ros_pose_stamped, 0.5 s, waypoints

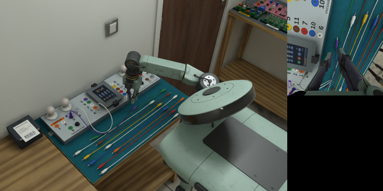R 655 -127 957, 0 1 -100, -97 -26 0, 18. Base. Camera -166 676 2112, 48 -52 -70, -70 -71 5
pose: {position: {x: 0.6552, y: -0.1269, z: 0.9573}, orientation: {x: -0.793, y: 0.609, z: 0.003, w: 0.003}}
gripper: {position: 0.0179}
base: {forward: 0.0000, left: 0.0000, turn_left: 0.000}

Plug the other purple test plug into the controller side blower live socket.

pose: {position: {x: 0.6510, y: -0.1375, z: 0.9046}, orientation: {x: -0.778, y: 0.629, z: 0.002, w: -0.001}}
